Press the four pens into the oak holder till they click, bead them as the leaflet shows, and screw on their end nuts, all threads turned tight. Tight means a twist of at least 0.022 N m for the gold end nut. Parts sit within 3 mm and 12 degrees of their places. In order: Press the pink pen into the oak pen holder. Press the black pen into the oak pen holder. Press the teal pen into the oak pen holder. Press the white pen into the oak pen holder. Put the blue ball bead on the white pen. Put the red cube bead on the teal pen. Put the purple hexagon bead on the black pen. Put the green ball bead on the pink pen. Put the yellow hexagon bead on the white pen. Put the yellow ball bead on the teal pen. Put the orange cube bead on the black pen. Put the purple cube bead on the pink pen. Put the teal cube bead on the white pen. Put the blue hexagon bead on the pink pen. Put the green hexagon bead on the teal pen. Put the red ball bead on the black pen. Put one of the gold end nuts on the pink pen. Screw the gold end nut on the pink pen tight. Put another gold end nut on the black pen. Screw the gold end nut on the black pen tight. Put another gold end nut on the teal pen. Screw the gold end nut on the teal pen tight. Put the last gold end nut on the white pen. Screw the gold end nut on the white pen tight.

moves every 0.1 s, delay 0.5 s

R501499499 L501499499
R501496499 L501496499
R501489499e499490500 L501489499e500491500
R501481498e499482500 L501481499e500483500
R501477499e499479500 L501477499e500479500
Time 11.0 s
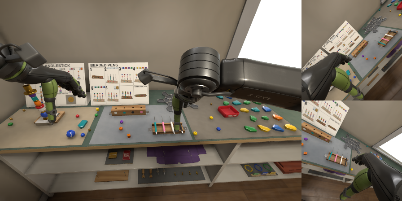C535 R523566326500600500521500598096t515488623i521606624m504606625r487607622l472604602e592531285 L439553322500600499478499402096t515512623i521394624m504394625r487393622l472396602e374529257 E512535

R501479499e499480501 L501478498e500481500
R501483499e500482501 L501482499e499484501
R500491498e500490501 L501491499e498492501
hold
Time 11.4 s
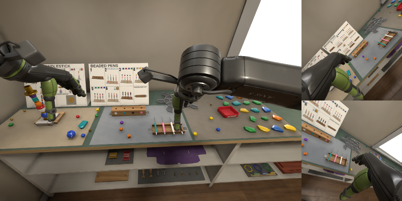C535 R523565326500600500521500598096t515488623i521606624m504606625r487607622l472604602e592531285 L439552322500600499478499402096t515512623i521394624m504394625r487393622l472396602e374529257 E512535

R501500499
hold
hold
hold
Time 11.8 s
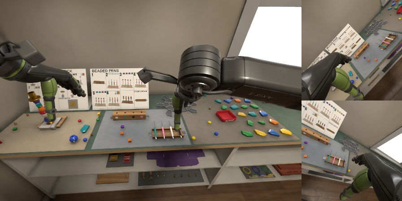C535 R523566326500600500521500598096t515488623i521606624m504606625r487607622l472604602e592531285 L439553322500600499478499402096t515512623i521394624m504394625r487393622l472396602e374529257 E512535

Ri499500500m500496500
Ri497500500m500476497r500484501l500495502
Ri496500500m501449480r500456492l502471507
Ri495500500m502444456r502437465l506442492
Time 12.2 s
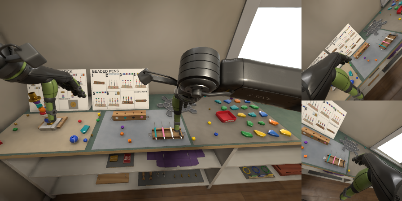C535 R523566326500600500521500598096t515488623i521606624m504606625r487607622l472604602e592531285 L439553322500600499478499402096t515512623i521394624m504394625r487393622l472396602e374529257 E512535

Rm502464456r503451448l507441464
Rm501487472r502477456l505465455
Rm501497491r501496479l501492465
Rm500499495r500500495l500500488
Rr500500498l501500498
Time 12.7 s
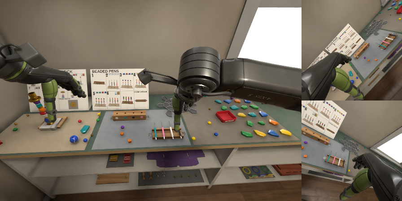C535 R523566326500600500521500598083t515488623i518605624m505568615r487576619l473587608e592531285 L439553322500600499478499402096t515512623i521394624m504394625r487393622l472396602e374529257 E512535

Rr500501496l501500497
Rl501500498
Rr500500498l500500498
Rl500500499
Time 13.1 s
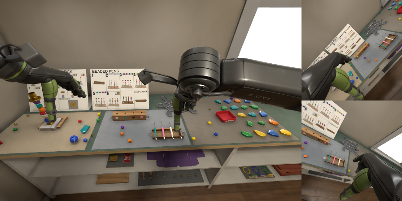C535 R523566326500600500521500598071t515488623i515605624m506543578r490539570l478539563e592531285 L439553322500600499478499402096t515512623i521394624m504394625r487393622l472396602e374529257 E512535

hold
hold
hold
Rr500501500
hold
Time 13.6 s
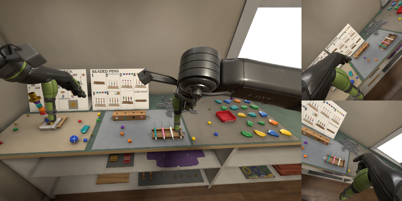C535 R523566326500600500521500598072t515488623i515605624m506543575r490540566l479539560e592531285 L439553322500600499478499402096t515512623i521394624m504394625r487393622l472396602e374529257 E512535

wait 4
Li498500500m500512501r500507501l500501500
Li496500500m500543488r500533498l502518507
Li495500500m501559464r502562474l505549500
Lm502545454r502556453l507563475
Li498500500m502521464r503532451l505545455
Lm501505484l503517458
Lm500502493r500501490l500501479
Lm500500496l501500496
Lm500500497r500500498l501500498
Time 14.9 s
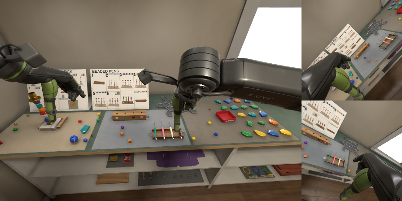C535 R523566326500600500521500598072t515488623i515605624m506543575r490540566l479539560e592531285 L439553322500600499478499402082t515512623i518394624m504436614r487428618l473416609e374529257 E512535

hold
Lr500500498
Lr500500498l500500499
Ll500500499
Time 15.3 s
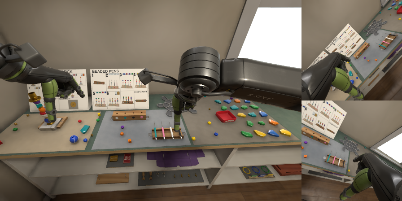C535 R523566326500600500521500598072t515488623i515605624m506543575r490540566l479539560e592531285 L439553322500600499478499402072t515512623i516395624m506456578r490460570l478461562e374529257 E512535

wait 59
E501500
E515508
E542523
E573539
E592549
E590548
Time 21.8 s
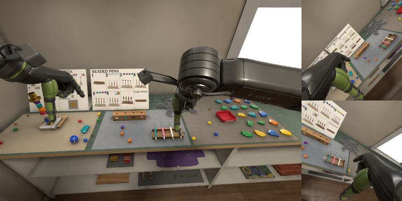C535 R523566326500600500521500598072t515488623i515605624m506543575r490540566l479539560e592531285 L439553322500600499478499402072t515512623i516395624m506456575r490460567l479461560e374529257 E512535

E567536
hold
hold
hold
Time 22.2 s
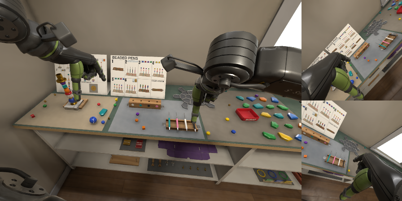C542 R542564320500600500540500592072t515488623i515605624m506543575r490540566l479539560e602528267 L459551333500600499459499409072t515512623i516395624m506456575r490460567l479461560e382526283 E523541

hold
hold
hold
hold
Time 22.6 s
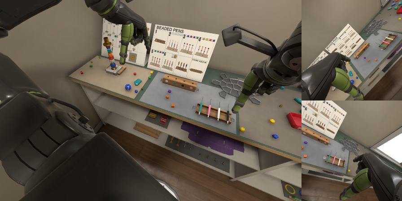C550 R565560308500600500564500577072t515488623i515605624m506543575r490540566l479539560e609525240 L489547342500600499436499423072t515512623i516395624m506456575r490460567l479461560e402523315 E539550

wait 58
E492500
E468500
E436500
E405500
E388500
E387500
E405500
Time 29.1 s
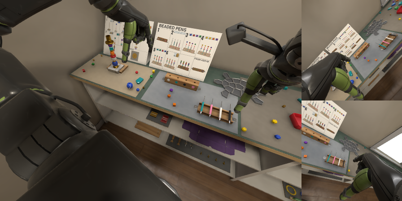C550 R566560307500600500564500577072t515488623i515605624m506543575r490540566l479539560e609525240 L490547342500600499436499423072t515512623i516395624m506456575r490460567l479461560e402523315 E540550

E438500
hold
hold
hold
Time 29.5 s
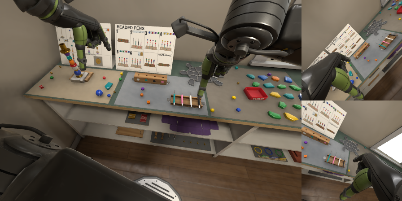C550 R535560325500600500534500594072t515488623i515605624m506543575r490540566l479539560e599525276 L452547332500600499465499406072t515512623i516395624m506456575r490460567l479461560e379523277 E520550

hold
hold
hold
hold
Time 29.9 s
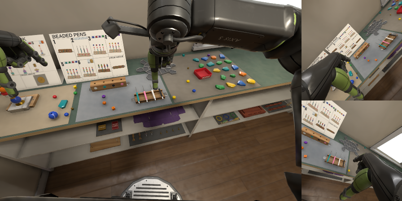C550 R503560332500600500501500600072t515488623i515605624m506543575r490540566l479539560e579525306 L422547311500600499498499400072t515512623i516395624m506456575r490460567l479461560e370523235 E501550

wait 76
B501500501
B507503506
B518508515
B530514525
B540520534
B547524540
B551525543
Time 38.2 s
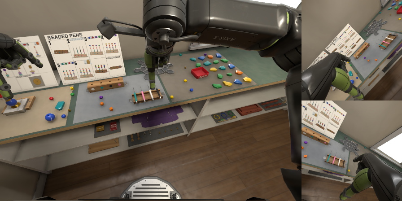C550 R501560332500600500500500600072t515488623i515605624m506543575r490540566l479539560e578525307 L421547310500600499499499400072t515512623i516395624m506456575r490460567l479461560e370523234 E500550

B550524544
B547523541
B540520535
B531515527
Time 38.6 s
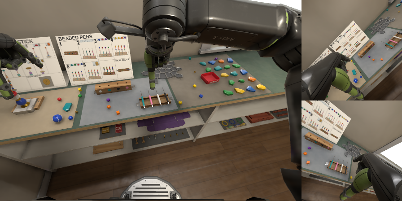C550 R501560332500600501500499600072t515488623i515605624m506543575r490540566l479539560e576525309 L420547311500600500499500400072t515512623i516395624m506456575r490460567l479461560e369523235 E500550

B520509518
B508504507
hold
hold
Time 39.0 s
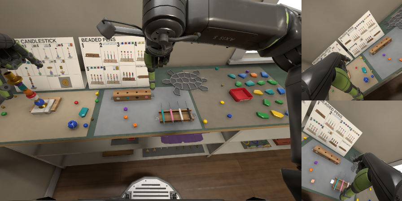C551 R501561331500600500500500600072t515488623i515605624m506543575r490540566l479539560e578525306 L421548310500600499499499400072t515512623i516395624m506456575r490460567l479461560e370523232 E500550

hold
hold
hold
hold
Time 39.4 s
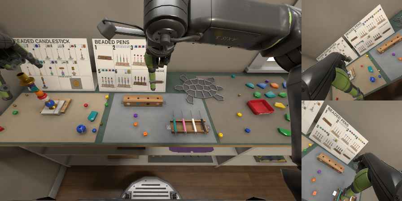C551 R502560330500600500500500600072t515488623i515605624m506543575r490540566l479539560e579525305 L421548309501600499499499400072t515512623i516395624m506456575r490460567l479461560e371523231 E500550

hold
hold
hold
R501499499 L501499499
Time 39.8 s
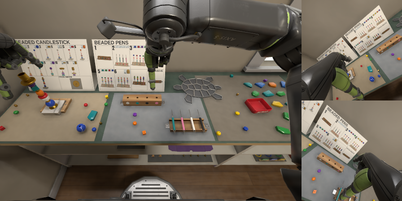C550 R501560332500600500500500600072t515488623i515605624m506543575r490540566l479539560e577525308 L421547311500600499499499400072t515512623i516395624m506456575r490460567l479461560e370523234 E500550

hold
hold
hold
hold
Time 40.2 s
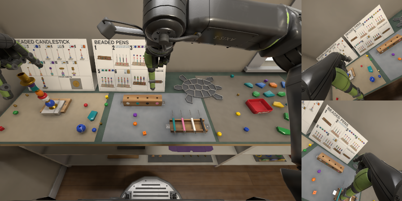C550 R501560332500600500500500600072t515488623i515605624m506543575r490540566l479539560e578525307 L421547310500600499499499400072t515512623i516395624m506456575r490460567l479461560e370523233 E500550

hold
hold
hold
hold
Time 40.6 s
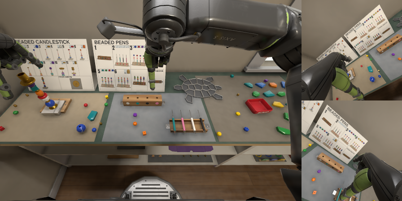C550 R501560332500600500500500600072t515488623i515605624m506543575r490540566l479539560e578525307 L421548310500600499499499400072t515512623i516395624m506456575r490460567l479461560e370523233 E500550

hold
hold
R501499499
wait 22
R500500498499500501500
R499502495497500503500
R498505493494500504500e503500499
R497507490492501506500e505499498
R495507487490502508500e506502499
R494508484488502510500e507503499
R492508481485502512500e509503498
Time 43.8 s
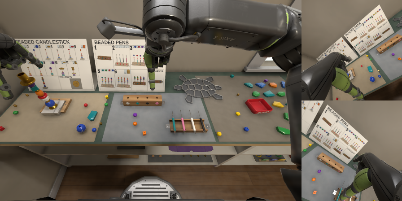C550 R501561332500600499500501600072t515488623i515605624m506543575r490540566l479539560e578525307 L421547310500600499499499400072t515512623i516395624m506456575r490460567l479461560e370523233 E500550

R491507478482503514500e510503497
R489504476480506515500e511504497
R488501473477508517500e511503496
R487497472474509518500e513505496
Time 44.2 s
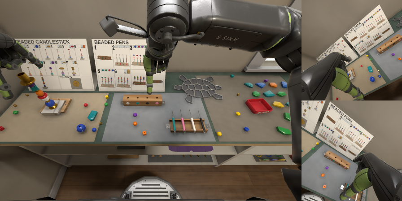C550 R499564327491599488501512599072t515488623i515605624m506543575r490540566l479539560e580526307 L421547310500600499499499400072t515512623i516395624m506456575r490460567l479461560e370523233 E500550

R486491473472511519500e513506496
R485485475470514520500e514507495
R486478479467516520500e515507494
R487471484464518520500e517507493
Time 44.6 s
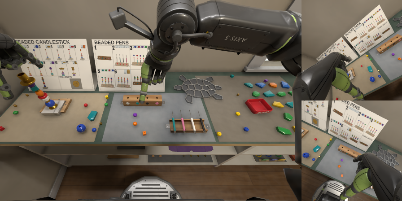C550 R493567317470588464501538593072t515488623i515605624m506543575r490540566l479539560e584527306 L421548310500600499499499400072t515512623i516395624m506456575r490460567l479461560e370523233 E500550

R488466492462521521500e518507492
R491463501460523520500e517508492
R495461512458524519500e518508491
R500461523456526519500e517508490
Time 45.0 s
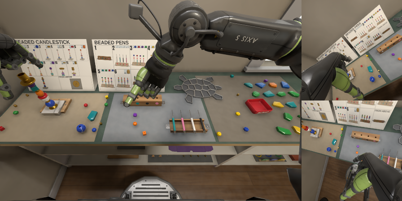C550 R485562305440555441499573569072t515488623i515605624m506543575r490540566l479539560e590529303 L421548310500600499499499400072t515512623i516395624m506456575r490460567l479461560e370523233 E500550

R506464533454527518500e518508489
R513470542453528518500e517509489
R521479550452529517500e517509488
R528490555451528516500e518510487
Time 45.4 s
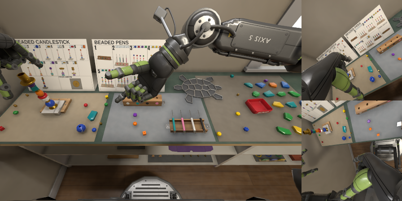C550 R478546302414498450486597520072t515488623i515605624m506543575r490540566l479539560e597532300 L421548310500600499499499400072t515512623i516395624m506456575r490460567l479461560e370523234 E500550

R534501556451528516500e516508487
R539513554451528515500
R543524549452528514500
R546533542453528514500
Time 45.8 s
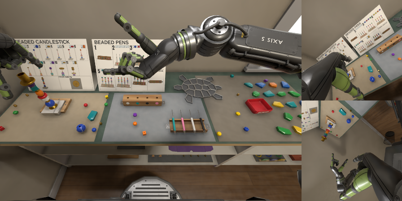C550 R480529318411456506456583466072t515488623i515605624m506543575r490540566l479539560e604535296 L421547310500600499499499400072t515512623i516395624m506456575r490460567l479461560e370524234 E500550

R547541533454527513500e512507487
R547547523455525512500e513508486
R546550512456524511500
R543551502458524510500
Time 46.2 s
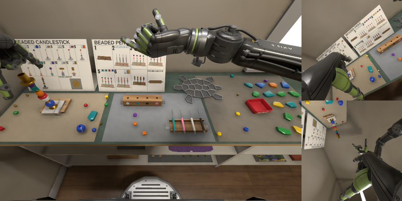C550 R495530346438468572422533447072t515488623i515605624m506543575r490540566l479539560e611538290 L420548310500600499499499400072t515512623i516395624m506456575r490460567l479461560e370524234 E500550

R539550493460523509500
R534547486463521508500
R530542480466519507500
R526537476468517506500
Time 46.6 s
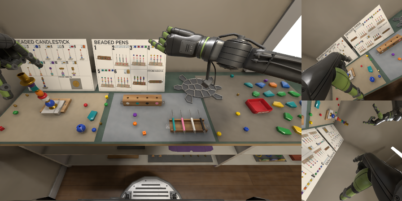C550 R517550362475522594404485478072t515488623i515605624m506543575r490540566l479539560e617541284 L421547310500600499499499400072t515512623i516395624m506456575r490460567l479461560e370524234 E500550

R522532474471515505500
R518527474474513504500
R515522475477511503500
R512517477480510502500
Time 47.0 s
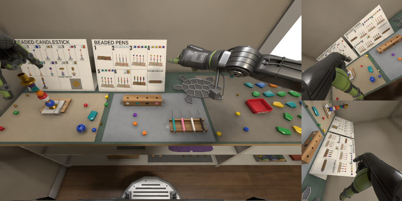C550 R535574360497572569408472526072t515488623i515605624m506543575r490540566l479539560e621543278 L420548310500600499499499400072t515512623i516395624m506456575r490460567l479461560e370524234 E500550

R509513480484508502500
R506509483488506502500
R504506488491504501500
R503503493494502500500
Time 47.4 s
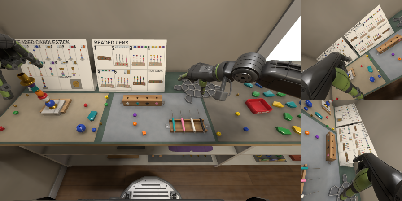C550 R545591348502595530420483557072t515488623i515605624m506543575r490540566l479539560e624545273 L420548310500600499499499400072t515512623i516395624m506456575r490460567l479461560e370524234 E500550

R501500497
R500499499
R500499499
hold
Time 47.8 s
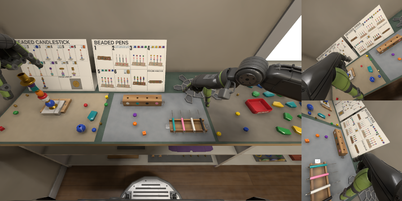C550 R549597338500600505428497569072t515488623i515605624m506543575r490540566l479539560e625545271 L420548310500600499499499400072t515512623i516395624m506456575r490460567l479461560e370524234 E500550

hold
hold
hold
R500498499
hold
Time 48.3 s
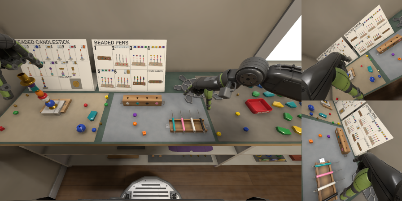C550 R550598336500600500429500571072t515488623i515605624m506543575r490540566l479539560e625546271 L420548310500600499499499400072t515512623i516395624m506456575r490460567l479461560e370524234 E500550

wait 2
R499502498498497501500t500502501i500496501
R498505497495494502500t500512502i500483502
R496508497493491504500t500512501i500483501
R495510496491488505500t500513501i500487501
R494511495490486505500t500508500i500489500
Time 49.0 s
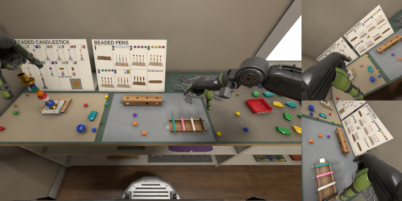C550 R550598336500600500429500571072t515488623i515605624m506543575r490540566l479539560e626545271 L420548310500600499499499400072t515512623i516395624m506456575r490460567l479461560e370524234 E500550

R494511495490486505500i500488500
R494511495491486505500t500502498
R494511495491486505500t500508499i500488500
R494512495490487504500t500511500i500489500
